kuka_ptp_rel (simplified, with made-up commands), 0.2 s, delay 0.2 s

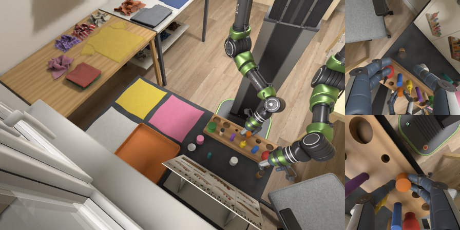R joints -50 0 83 -40 -83 -85, 381 25 55, 1 3 -100, -77 64 1, 23, tips 0 -21 145, 12 20 146, -12 20 146. L joints -2 9 90 34 -77 121, 560 140 163, 0 -1 -100, 50 -87 1, 47, tips 0 33 146, 12 -32 146, -12 -32 147. Torso joints 730. Base. Camera 933 -79 1000, -43 -29 -85, -46 88 -7

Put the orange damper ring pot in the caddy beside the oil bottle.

R: GRIP(22.2)
R: SET_thumb({thumb_x 0.0, thumb_y -9.1, thumb_z 2.1})
R: SET_index({index_x 0.0, index_y 9.5, index_z 2.6})
R: SET_middle({middle_x 0.0, middle_y 8.0, middle_z 2.0})
L: GRIP(46.9)
